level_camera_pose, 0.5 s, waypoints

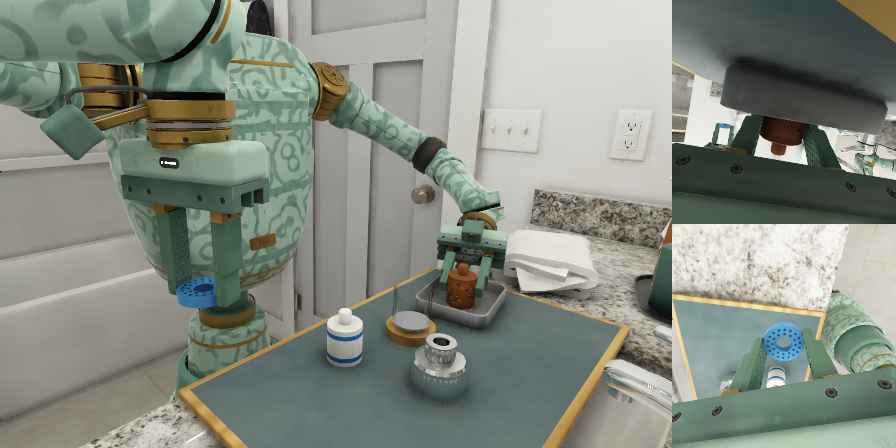R -112 151 332, 0 100 0, -91 0 41, 41. L 200 274 607, -39 38 -84, 91 0 -42, 43. Base. Camera 323, 0 28 96, 100 -1 0
R472538333500600500409500541041 L550569402461538416591500458043 B500500500

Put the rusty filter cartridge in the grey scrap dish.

R472538333500600500409500541032 L550569402461538416591500458062
